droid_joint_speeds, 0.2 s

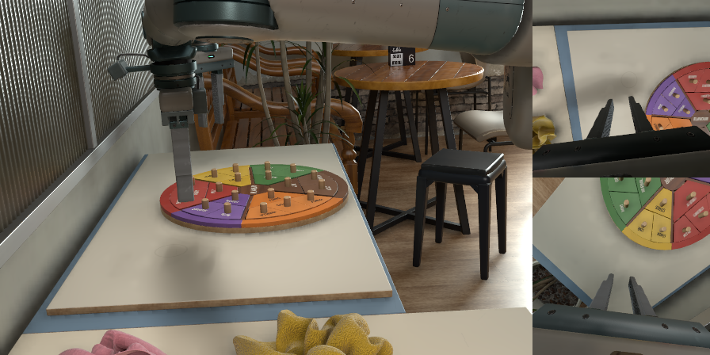R joints 91 31 -89 58 -90 91 -120, 775 -306 886, 0 0 -100, 55 84 0, 36. L joints 101 39 -104 101 -83 81 84, 617 211 887, 0 0 -100, 41 -91 0, 36. Torso joints 617. Base. Camera 192 1116 1198, 29 -91 -29, -96 -29 -6

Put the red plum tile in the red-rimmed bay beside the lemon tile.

done
